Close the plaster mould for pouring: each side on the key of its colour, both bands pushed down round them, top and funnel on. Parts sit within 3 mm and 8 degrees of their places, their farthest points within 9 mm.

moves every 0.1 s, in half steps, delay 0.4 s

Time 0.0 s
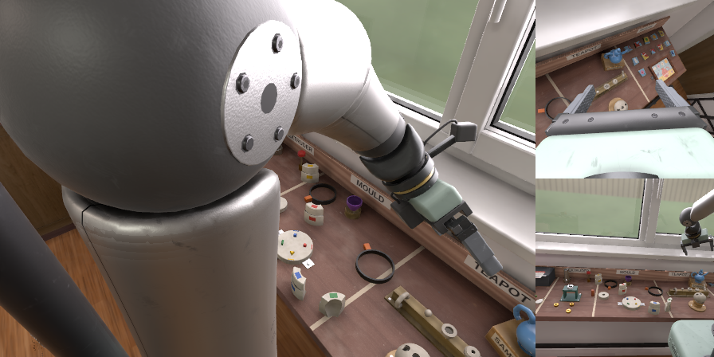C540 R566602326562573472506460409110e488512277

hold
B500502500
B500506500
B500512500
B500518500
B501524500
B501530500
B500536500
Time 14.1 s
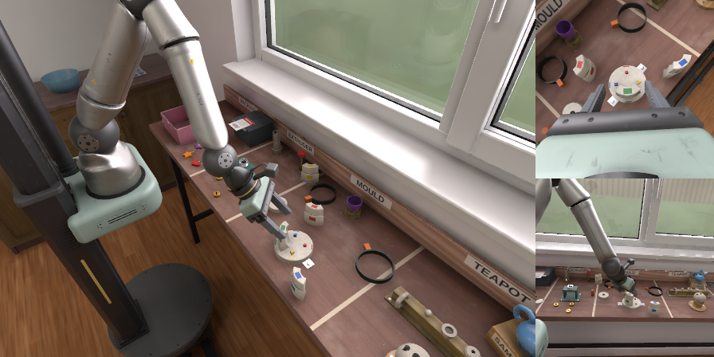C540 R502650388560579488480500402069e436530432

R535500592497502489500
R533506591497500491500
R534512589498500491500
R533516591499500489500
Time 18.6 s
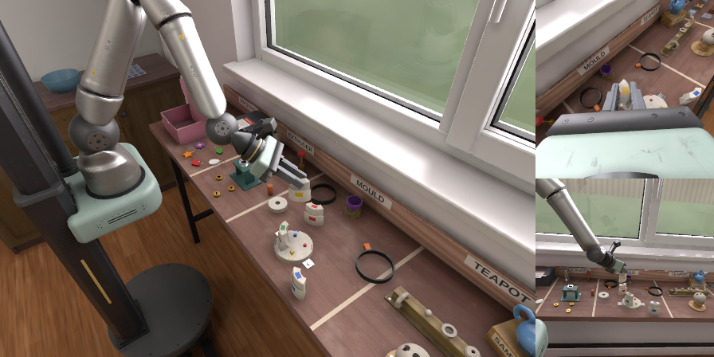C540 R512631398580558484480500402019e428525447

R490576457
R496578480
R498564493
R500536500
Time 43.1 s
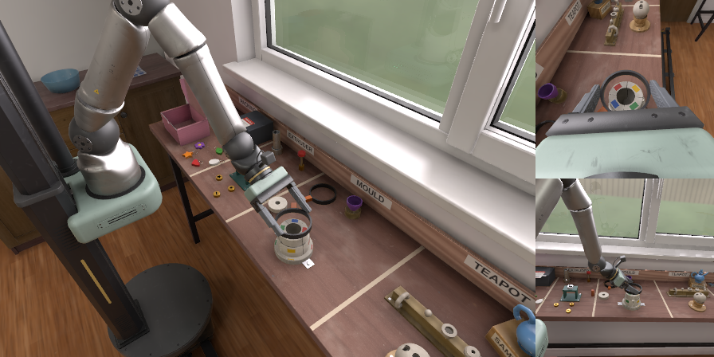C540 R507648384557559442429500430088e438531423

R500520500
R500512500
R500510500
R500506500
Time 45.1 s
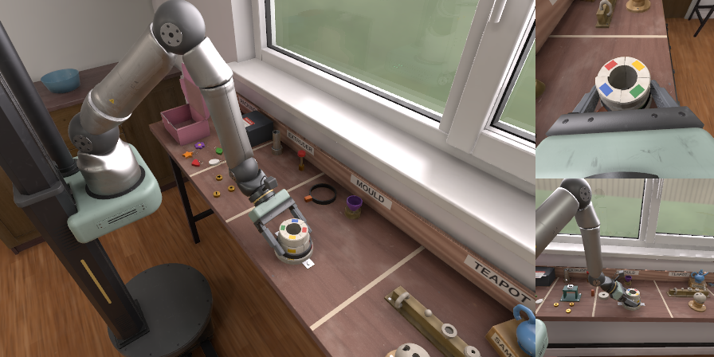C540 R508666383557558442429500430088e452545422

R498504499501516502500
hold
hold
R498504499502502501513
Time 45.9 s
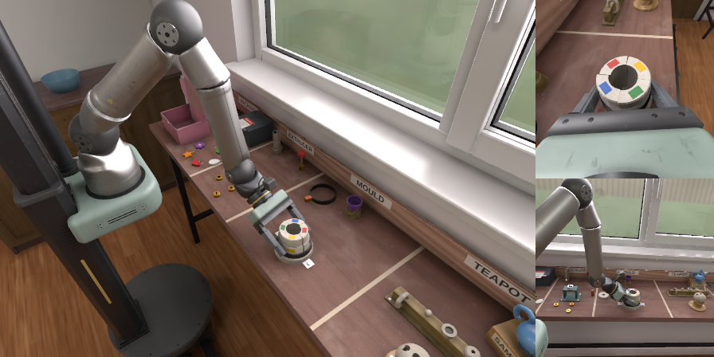C540 R508666384559559444431500427094e451544420

R507412512500486500500
R519422535500482500500
R534442562500480500500
R541472579500482500500
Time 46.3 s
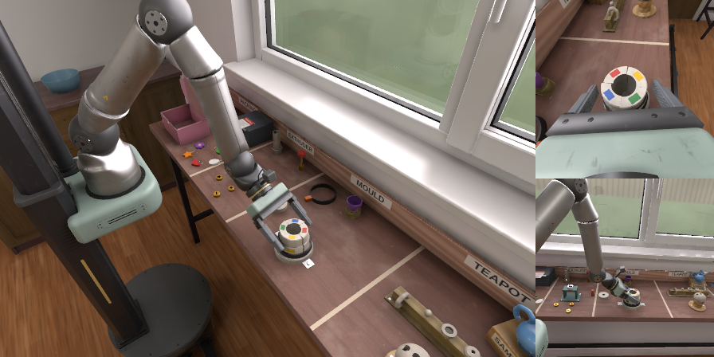C540 R508655384560559446433499426098e443535422

R543500586500482500500
R546522589500480500500
R545532587501480498500
R544540584501480498500
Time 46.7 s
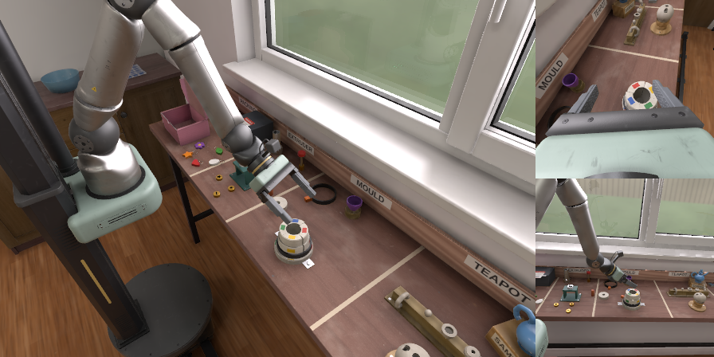C540 R514642396567559455444500417098e433528427

R542546584500480500500
R539552579500480500500
R536554574502482501500
R528552559500484500500
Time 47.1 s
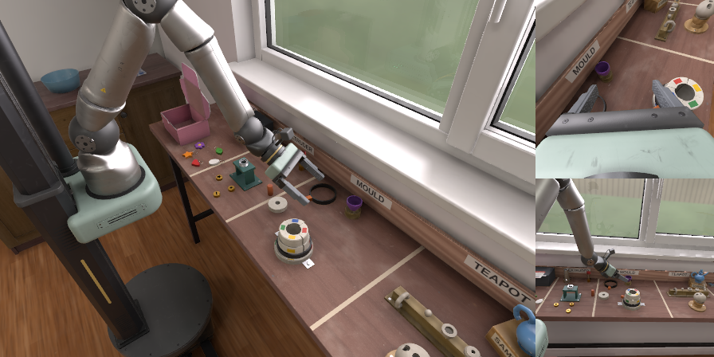C540 R524649416573559465457500410098e441533432

R518544539501488498500
R509526519
R503506505500498500500
hold
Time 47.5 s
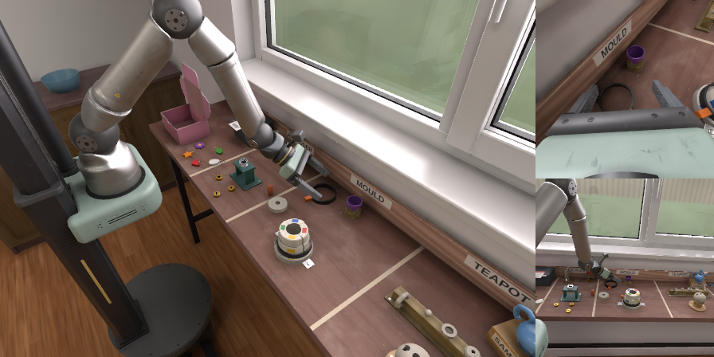C540 R532661432577559476470500405098e452543436

hold
hold
hold
R501522498
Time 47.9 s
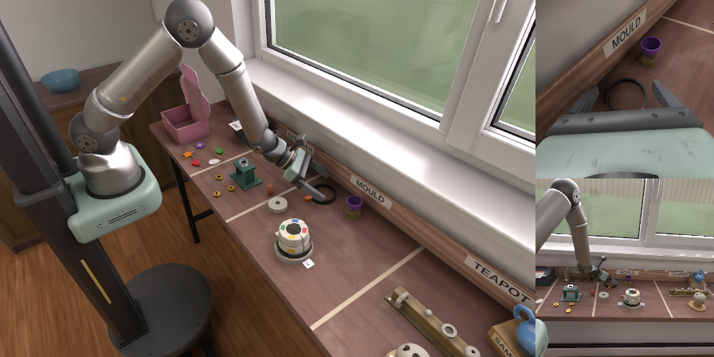C540 R533664434578559478473500404098e454546436

R500540500
R500532500500498500500
R500514500
hold
hold
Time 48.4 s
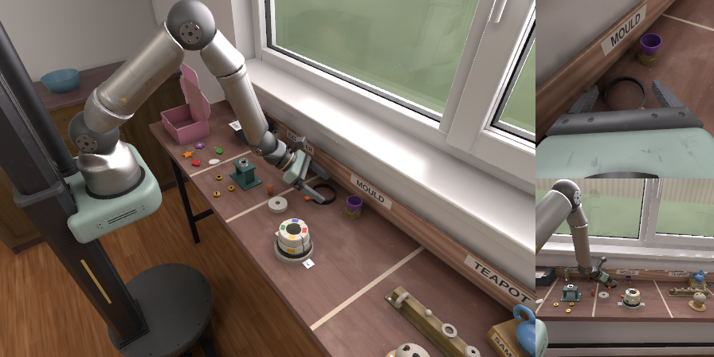C540 R533668434578559478473500404098e457549436

R500500500500500500460
R500500500500500500460
R500500500500500500460
R500500500500500500490
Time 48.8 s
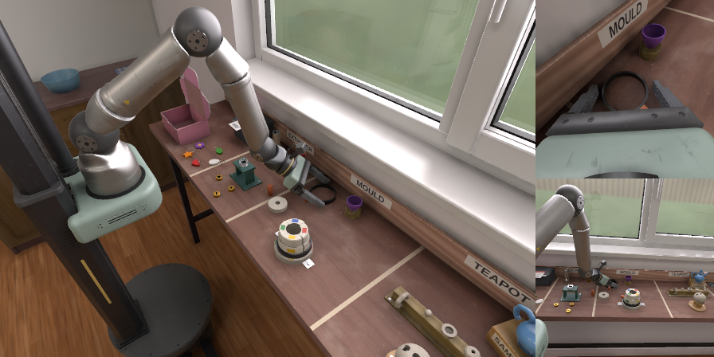C540 R533670434578559479473500404098e458551435

R501496498500500500490
R497474491500500500490
R489452480
R478444456500504500500
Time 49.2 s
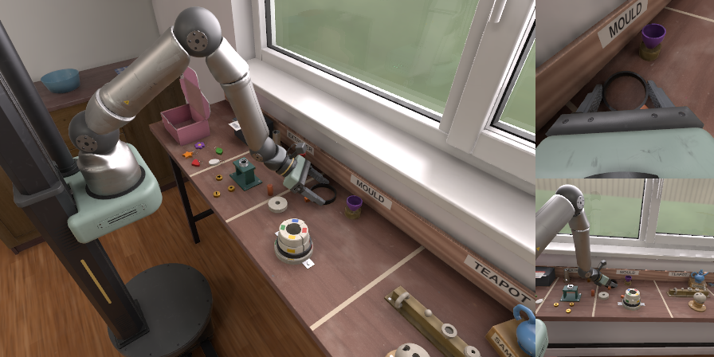C540 R533670434578559479473500404080e458551435

R468446434500510500500
R462454424500522500500
R462462424500532500500
R464466426500536500500e471472498
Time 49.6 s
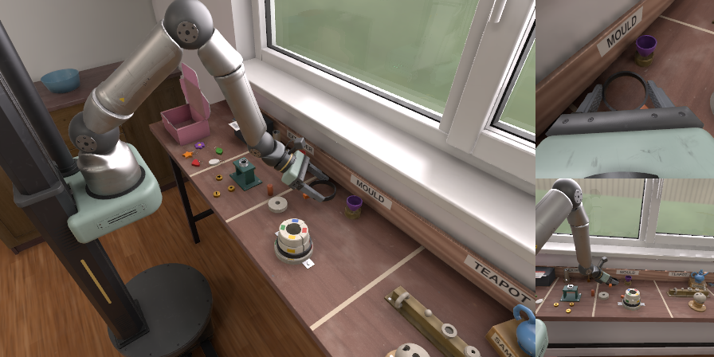C540 R531662429578559478472500404080e452543433

R462468424500536500500
R460472423499536502500
R458474423499536502500
R457476420500528500500
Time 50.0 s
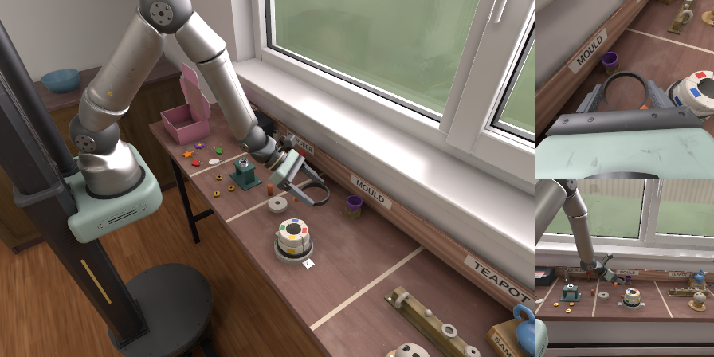C540 R523653414573559464456500410080e445537431

R460482419500520500500
R466500433
R478516456
R488516478498502499500
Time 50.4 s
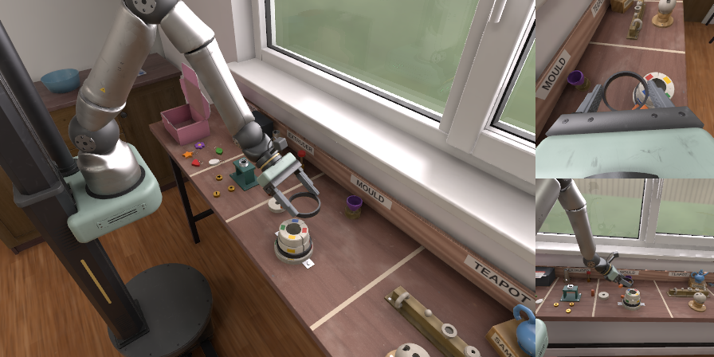C540 R513646395559559446432500427080e438531429

hold
R500500500500500500500
hold
hold
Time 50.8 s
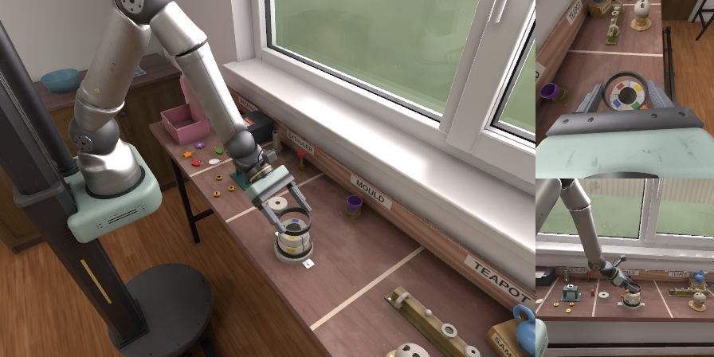C540 R508648384557559443429500430080e437530425

R502508501
R502516501
R502520501
R500518500
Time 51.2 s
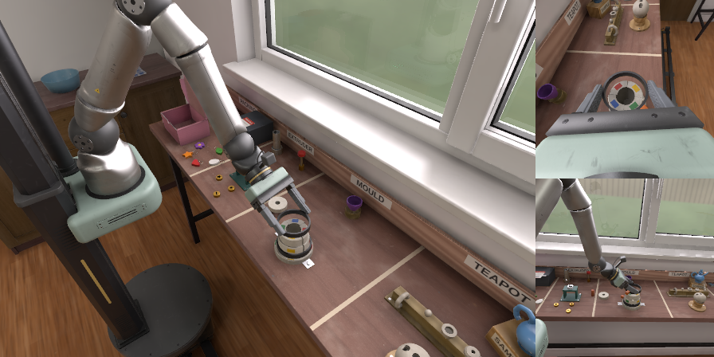C540 R508648384557559442429500430080e438531425

R500520500
R500522500
R499526502
R500530500
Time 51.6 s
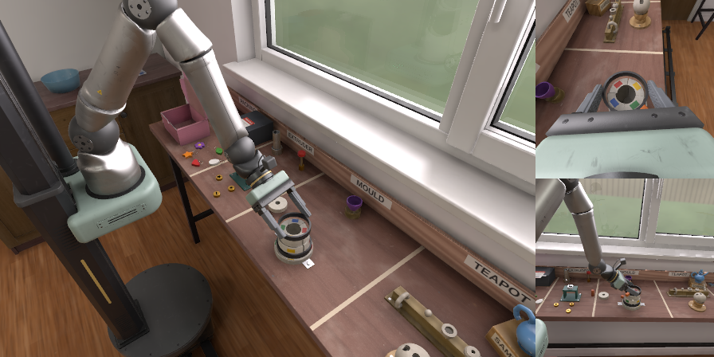C540 R508651384557559442429500430080e440533424

R500530500
R501528502
R499520502
hold
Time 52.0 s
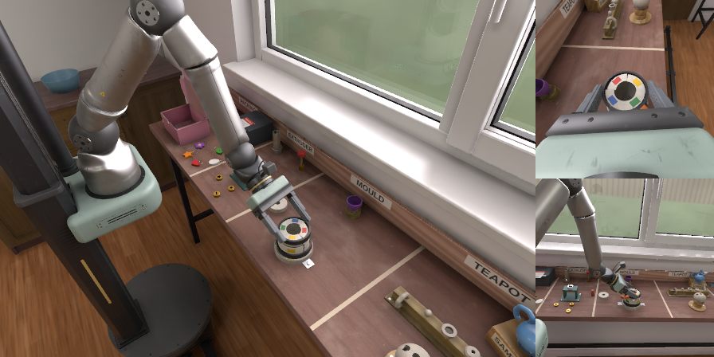C540 R508655384557559442428500430080e444535423

R499520502503500503500
hold
hold
R499512502503504503500
R500504500503510503513
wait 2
